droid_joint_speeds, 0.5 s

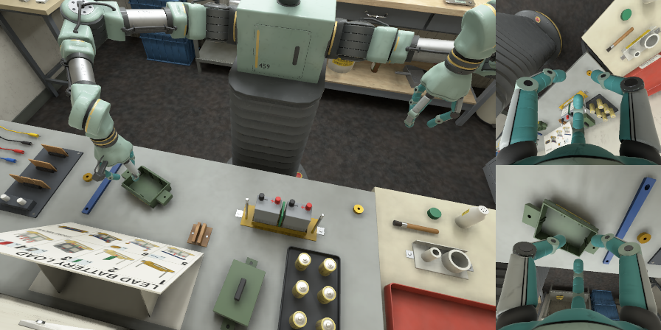R joints 112 54 -124 93 -103 88 -60, 507 -372 109, 0 0 -100, -37 -93 0, 46, tips 0 -31 147, 27 16 147, -27 16 147. L joints 120 79 -80 126 -130 160 59, 286 388 300, 0 0 -100, 26 96 0, 46, tips 0 31 146, 26 -15 146, -27 -16 146. Torso joints 369. Base. Camera 859 58 776, -56 -11 -82, -22 98 2

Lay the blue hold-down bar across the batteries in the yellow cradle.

[-0.13, 0.17, -0.08, -0.48, 0.08, -0.08, -1.15, 0.68, 0.000, 0.000, 0.000, 0.000, 0.000, 0.000, 0.000, 0.000, 0.000, 0.00, 0.00, 0.00, 0.00, 0.00, 0.00, 0.00, 0.68, 0.000, 0.000, 0.000, 0.000, 0.000, 0.000, 0.000, 0.000, 0.000, 0.000, 0.000, 0.000, 0.000]
